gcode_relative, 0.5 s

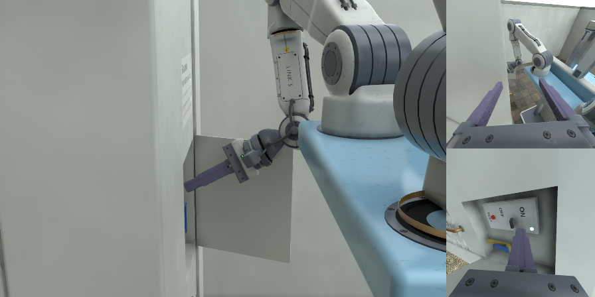R 561 -431 1093, 88 -8 -48, 44 -25 86, 0. L 553 53 1497, -39 -82 -43, -92 37 14, 80. Camera 468 572 1419, 3 -97 -24, -100 -3 -1

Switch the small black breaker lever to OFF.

T1 G91 G1 X5.9 Y2.6 Z-33.7 A-0.2 B-1.1 C-0.5 S0.0
T2 G91 G1 X-0.1 Y-0.3 Z-0.1
